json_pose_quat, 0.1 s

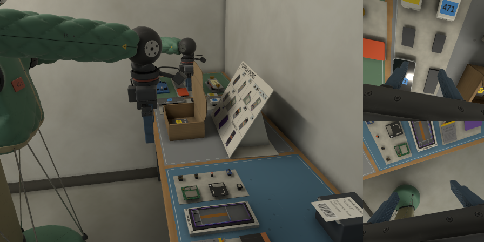R 650 -491 290, 0 0 -100, 0 -100 0, 110. L 827 374 104, 0 -1 -100, 4 -100 1, 64. Base. Camera 687 -1261 650, 5 91 -41, 100 -8 -4
{"right": {"position": [0.650, -0.491, 0.290], "rotation": [0.001, -1.000, -0.001, 0.001], "gripper": 0.110}, "left": {"position": [0.827, 0.374, 0.104], "rotation": [0.004, 1.000, 0.022, -0.002], "gripper": 0.064}, "base": [0.000, 0.000, 0.000]}

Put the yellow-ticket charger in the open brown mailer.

{"right": {"position": [0.650, -0.492, 0.289]}, "left": {"position": [0.881, 0.389, 0.097], "rotation": [0.001, 1.000, 0.022, 0.000]}, "base": [0.000, 0.000, 0.001]}
